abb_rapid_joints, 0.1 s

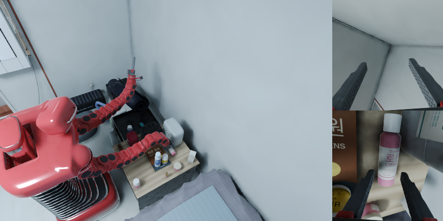R joints -8 21 2 12 -4 -29 94, 784 -149 493, 37 -9 -93, 93 1 37, 50. L joints 13 26 5 4 19 19 47, 773 495 1024, 37 41 83, 38 75 -54, 80. Torso joints 314. Camera 211 -844 2070, 37 53 -76, 86 -51 6
T_ROB_R: MoveAbsJ [-7.9,20.7,2.3,11.9,-4.3,-29.4,94.1], vmax, fine, tool0;
T_ROB_R: g_MoveTo 49.8;
T_ROB_L: MoveAbsJ [12.8,25.7,5.1,4.0,18.9,18.9,47.0], vmax, fine, tool0;
T_ROB_L: g_MoveTo 80.0;
Set_torso [314.3];

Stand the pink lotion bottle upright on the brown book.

T_ROB_R: MoveAbsJ [-3.3,22.2,-0.8,7.4,-7.8,-24.8,95.8], vmax, fine, tool0;
T_ROB_L: MoveAbsJ [12.8,25.6,5.1,4.0,18.8,19.0,47.1], vmax, fine, tool0;
Set_torso [315.9];
